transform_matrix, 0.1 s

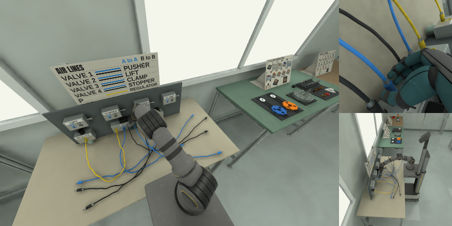R 587 161 81, 33 -23 -92, 2 97 -24, 20, tips 13 23 104, 20 56 106, 5 55 105. Base. Camera 14 127 758, 64 -28 -72, -40 -92 0
matrix: -0.945 0.015 0.328 0.587 -0.064 0.971 -0.231 0.161 -0.322 -0.239 -0.916 0.081; gripper: 0.020; thumb: 0.013 0.023 0.104; index: 0.020 0.056 0.106; middle: 0.005 0.055 0.105
base: 0.000 0.000 0.000

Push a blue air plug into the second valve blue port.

matrix: -0.945 0.014 0.327 0.587 -0.065 0.971 -0.232 0.162 -0.321 -0.240 -0.916 0.080; gripper: 0.015; thumb: 0.013 0.027 0.105; index: 0.020 0.050 0.106; middle: 0.005 0.051 0.106
